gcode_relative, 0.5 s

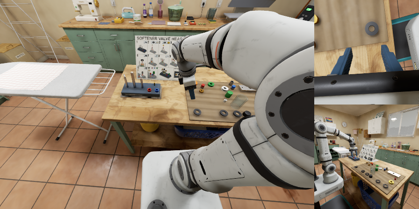R 375 -50 154, -6 -38 -92, -98 18 -1, 53. Base. Camera 0 146 527, 63 -3 -77, -5 -100 0

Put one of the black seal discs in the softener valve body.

G91 G1 X-13.5 Y-36.8 Z-30.8 A-5.1 B1.0 C19.0 S53.5
